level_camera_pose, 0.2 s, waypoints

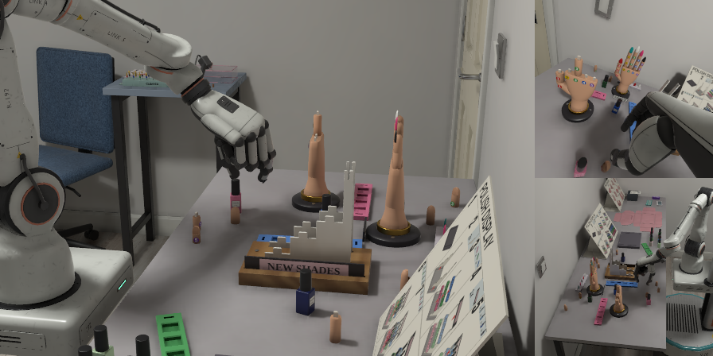R -44 505 1477, 10 98 19, 91 -1 -42, 25, tips 22 34 177, 22 99 178, 9 62 105, -14 57 94, -30 55 84. Base. Camera 627, 0 33 94, 100 1 0
R489626619510598519591499458025t500500500i500500500m500500500r500500500l500500500 B500500500

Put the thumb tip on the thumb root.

R485631621515597518577500437025t500501500
